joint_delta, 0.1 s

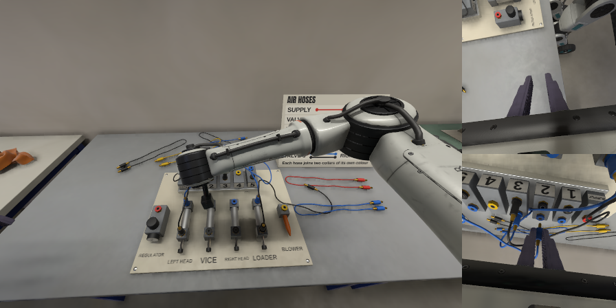R joints 92 2 -104 99 45 -84 104, 525 67 117, 71 2 -71, -3 100 1, 12. L joints 95 105 -80 108 114 -104 98, 273 463 198, -2 -34 -94, -100 0 2, 27. Torso joints 341. Base. Head -1 44. Camera 153 -1 515, 72 -1 -69, -1 -100 0

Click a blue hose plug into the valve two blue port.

R495500492498495506504488 L500500500499501500500500
